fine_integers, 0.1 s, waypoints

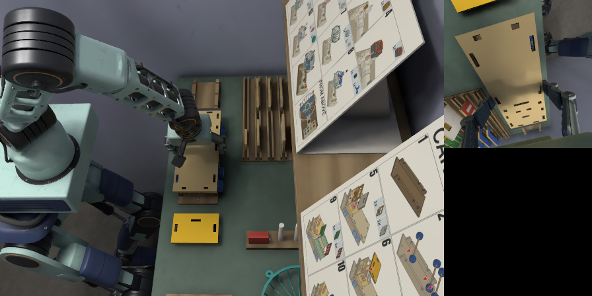R 362 108 58, 0 31 -95, -100 1 0, 109. Base. Camera 515 -562 1024, -8 57 -82, 100 3 -7
36181,10764,5848,-20451,20591,3282,10931,0,0,0

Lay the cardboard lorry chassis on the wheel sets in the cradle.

36128,10754,5333,-20447,20594,3267,10004,19,32,4
